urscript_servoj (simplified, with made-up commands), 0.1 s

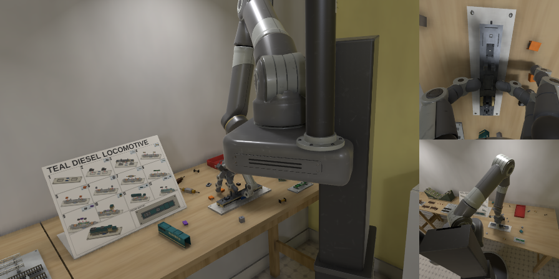R joints 62 54 17 131 -114 16 78, 312 -246 27, 1 -1 -100, 92 -40 2, 28, tips 0 -28 158, 30 95 176, 0 23 160, -30 97 176. Torso joints 963. Base. Camera -180 792 596, 48 -83 -29, -87 -48 -9
servoj([1.0751, 0.9338, 0.2902, 2.2934, -1.9916, 0.2837, 1.3669])
rq_move(208)
set_thumb([0.000, -0.028, 0.158])
set_index([0.030, 0.095, 0.176])
set_middle([0.000, 0.023, 0.160])
set_ring([-0.030, 0.097, 0.176])
set_torso([0.963])
set_base([0.000, 0.000, 0.0000])

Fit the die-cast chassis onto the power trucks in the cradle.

servoj([1.0717, 0.9242, 0.2890, 2.2997, -1.9816, 0.2799, 1.3626])
rq_move(195)
set_thumb([0.000, -0.032, 0.159])
set_index([0.030, 0.099, 0.174])
set_middle([0.000, 0.028, 0.160])
set_ring([-0.030, 0.101, 0.174])
set_base([0.000, 0.000, 0.0001])
